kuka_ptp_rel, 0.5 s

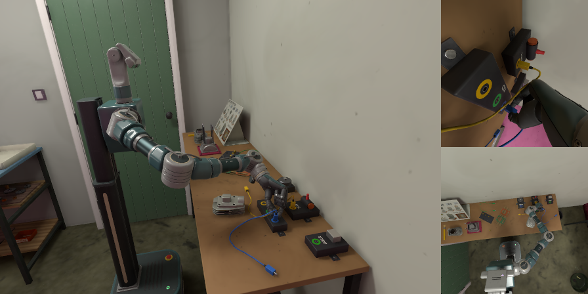R joints 63 52 -75 79 17 -89 24, 593 -476 56, -33 -78 -54, 94 -29 -15, 3, tips 11 34 125, 16 58 127, 7 45 64, -10 43 57, -22 42 52. Torso joints 706. Base. Camera 292 -1148 581, 15 93 -35, 98 -18 -5

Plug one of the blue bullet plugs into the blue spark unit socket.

PTP_REL {A1 0.47, A2 -1.19, A3 0.32, A4 -2.96, A5 3.40, A6 -0.10, A7 -4.61}
GRIP(0.0)
SET_thumb({thumb_x 1.4, thumb_y 13.8, thumb_z -7.7})
SET_index({index_x 3.0, index_y -13.8, index_z -8.5})
SET_middle({middle_x 0.0, middle_y 0.4, middle_z -1.1})
SET_base({forward 0.2, left 0.0, turn_left 0.05})
